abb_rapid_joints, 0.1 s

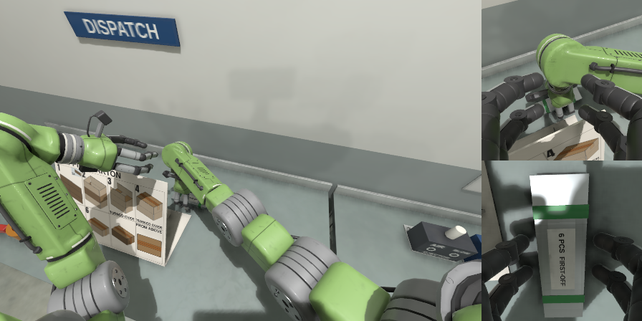R joints -37 51 18 21 36 -108 92, 570 175 19, 1 3 -100, 93 -36 0, 63, tips 18 -39 147, 18 39 147, -18 40 147, -18 -40 147. L joints 29 -14 90 70 121 -158 122, 503 231 334, 53 -52 -67, -70 -71 0, 36, tips 18 26 146, 18 -26 147, -18 -26 147, -18 27 147. Torso joints 699. Base. Camera 114 -3 698, 70 -5 -72, -7 -100 0
T_ROB_R: MoveAbsJ [-36.8,51.1,18.3,21.2,35.6,-108.1,92.5], vmax, fine, tool0;
T_ROB_R: g_MoveTo 62.8;
T_ROB_R: Set_thumb [18.3,-39.4,146.7];
T_ROB_R: Set_index [18.4,39.5,146.8];
T_ROB_R: Set_middle [-18.4,39.9,146.7];
T_ROB_R: Set_ring [-18.4,-40.0,146.8];
T_ROB_L: MoveAbsJ [29.5,-14.0,90.5,70.1,121.5,-157.7,121.8], vmax, fine, tool0;
T_ROB_L: g_MoveTo 36.1;
T_ROB_L: Set_thumb [18.3,26.1,146.4];
T_ROB_L: Set_index [18.4,-26.0,146.6];
T_ROB_L: Set_middle [-18.4,-26.5,147.0];
T_ROB_L: Set_ring [-18.4,26.5,146.7];
Set_torso [699.5];
Set_base [0.0,0.0,0.0];

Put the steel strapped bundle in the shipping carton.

T_ROB_R: MoveAbsJ [-36.8,51.2,17.9,21.3,35.3,-107.5,92.2], vmax, fine, tool0;
T_ROB_R: g_MoveTo 54.7;
T_ROB_R: Set_thumb [18.3,-34.5,146.7];
T_ROB_R: Set_index [18.4,34.5,146.8];
T_ROB_R: Set_middle [-18.4,35.0,146.7];
T_ROB_R: Set_ring [-18.4,-35.1,146.8];
T_ROB_L: g_MoveTo 36.0;
T_ROB_L: Set_thumb [18.8,26.5,146.7];
T_ROB_L: Set_index [18.4,-25.9,146.7];
T_ROB_L: Set_middle [-18.4,-27.3,146.9];
T_ROB_L: Set_ring [-18.4,26.2,147.0];
Set_base [0.1,-0.1,0.0];
